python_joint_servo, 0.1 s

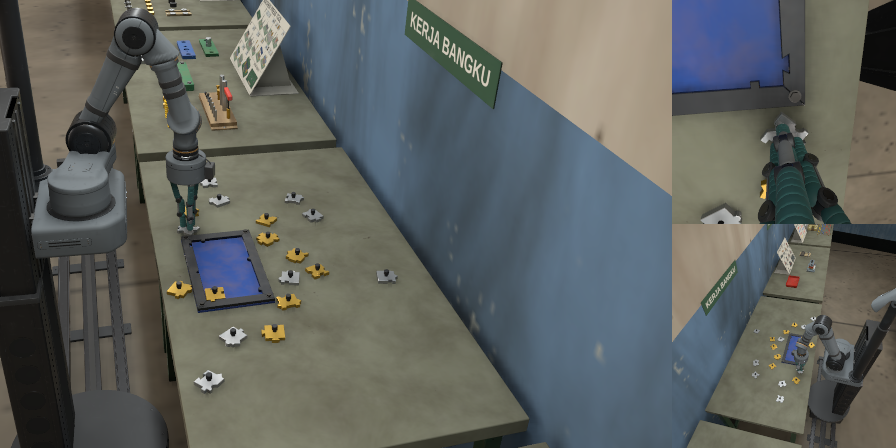R joints -79 88 19 145 -5 19 34, 310 121 21, -1 0 -100, -74 -67 1, 12. Torso joints 759. Base. Camera 218 -1612 1074, 24 82 -52, 97 -24 6
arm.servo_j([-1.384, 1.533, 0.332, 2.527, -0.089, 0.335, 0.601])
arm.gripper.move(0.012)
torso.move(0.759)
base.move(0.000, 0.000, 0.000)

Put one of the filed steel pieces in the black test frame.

arm.servo_j([-1.405, 1.555, 0.293, 2.507, -0.103, 0.402, 0.581])
arm.gripper.move(0.000)
torso.move(0.755)
